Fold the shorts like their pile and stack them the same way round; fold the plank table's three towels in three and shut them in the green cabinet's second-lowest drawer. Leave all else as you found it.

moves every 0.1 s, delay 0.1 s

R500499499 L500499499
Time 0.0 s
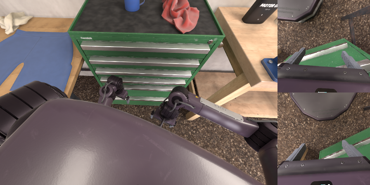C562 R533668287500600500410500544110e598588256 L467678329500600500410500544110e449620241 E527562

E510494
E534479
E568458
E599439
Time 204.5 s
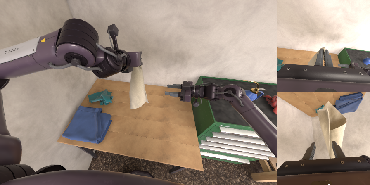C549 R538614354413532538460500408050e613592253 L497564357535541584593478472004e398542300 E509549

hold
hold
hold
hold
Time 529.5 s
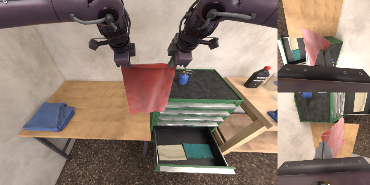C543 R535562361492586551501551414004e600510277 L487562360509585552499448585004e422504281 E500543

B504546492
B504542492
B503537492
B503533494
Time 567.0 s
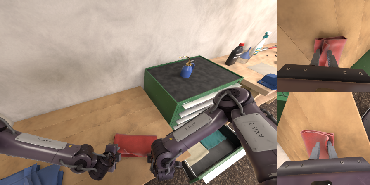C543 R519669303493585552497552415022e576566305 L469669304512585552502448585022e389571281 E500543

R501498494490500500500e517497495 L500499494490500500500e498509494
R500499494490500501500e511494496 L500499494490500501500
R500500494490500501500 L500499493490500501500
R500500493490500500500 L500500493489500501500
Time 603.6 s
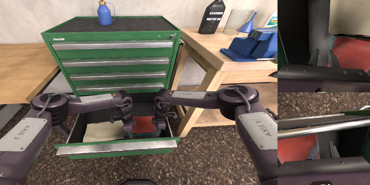C543 R529672334494597476508476403030e576564305 L486672330512597477492524597030e427572303 E500543

R501480502501499500500 L500478502501500500500
R500472503502499500500 L499470503502500501500e494482501
R499468502503500500500 L498466503504500501500e491478501
R499467502504500500500e510480498 L498465502504500501500e492474500
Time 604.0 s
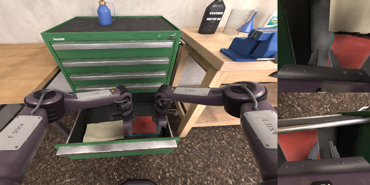C543 R529664335494597477509478403030e579559304 L486663331512597479492522597030e424566304 E500543

R499467502506500500500e511479496 L496465501505500500500e489473500
R497467502509500500500 L494466502507500500500e485476497
R496467501511500500500 L491467502508500501500e484475495
R495467501511500500500 L489466502507500501500e485471493
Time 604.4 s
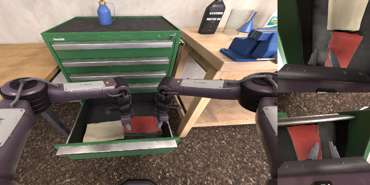C543 R528650336494599487509487401030e585550302 L484648332511599488491513599030e418555303 E500543

R494467500511500500500 L486466502507500501500e483475491
R493467499511500500500 L483467501508500501500e481482489
R492467499511500500500 L481468501508500501500e481479487
R492469498510500500500 L480469500507500500500e482474484
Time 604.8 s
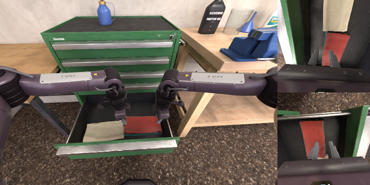C543 R526635336494600504509505401030e591542298 L478633333510600500491501600030e410544298 E500543

R492473498509500500500 L483474500506500500500e483480485
R493479498507500500500 L486480499505500501500
R496487499504500500500 L491488500503500501500
R499495499 L496495500
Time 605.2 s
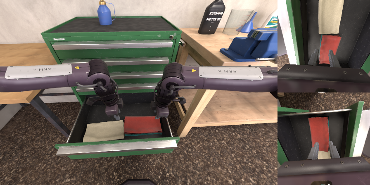C543 R523624336494598518509519402030e593536296 L471622333509599510491491599030e402535292 E500543

hold
hold
R500499498500500500470 L500499499
R497499492 L495499496
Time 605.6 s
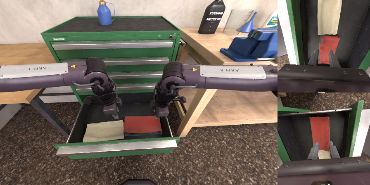C543 R522622336494598519509520402030e593536296 L470621334509599510491490599030e401535291 E500543

R493500484e494494501 L489498493
R488501476501500499500e489487502 L483498490
R484501471e487490504 L478497488
R481503468501500499500 L475497487e479499481
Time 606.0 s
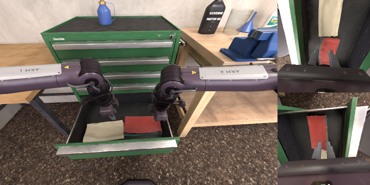C543 R519623329494598520509520402007e590533296 L465620331509599510491490599030e397535288 E500543

R480504467501500498500 L473497486e480494478
R479504466e473495510 L473497485500500500500e480495476
R478504467501501499500e467488508 L474496485
R476505467502501499500e462490508 L474497485
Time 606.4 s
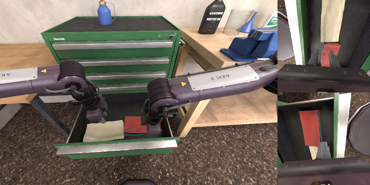C543 R511624315496598521509521403000e581531300 L454619325509599511491490599030e388534278 E500543

R473506467502500499500e459497509 L473497485
R470507468503500500500e454494506 L473496486
R469508470503500501500e449492501 L474496486500500500500
R474511476503500501500e454497499 L474497485
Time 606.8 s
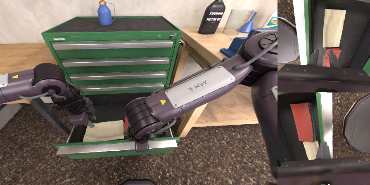C543 R499627301498597525508525404000e562527303 L442618319509599511491490599030e379537266 E500543

R480514482503500501500e462506500 L474497485
R487521489 L475497487
R492528494501499500500 L477497488
R496527496 L482497490
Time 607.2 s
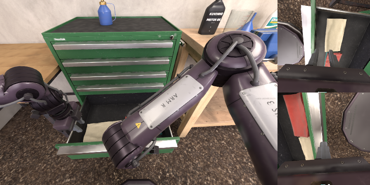C543 R490634293497596529508529405000e545529303 L430617313510599511491490599030e373543254 E500543

R499521498 L488498492
R500512499 L494498495
hold
hold
